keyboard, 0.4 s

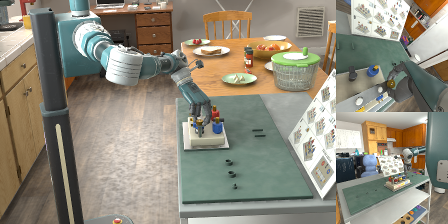R 81 632 1526, 0 100 1, 64 1 -77, 22, tips 9 28 123, 25 58 123, 10 71 126, -10 42 57, -22 41 52. Base. Camera 1548, -2 36 93, 100 5 0

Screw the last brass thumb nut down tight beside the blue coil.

> r19 z51 thumb 3 -19 1 index -2 25 1 middle -3 18 0 ring 0 -1 5 little 0 -1 4 B 0 0 -0.1
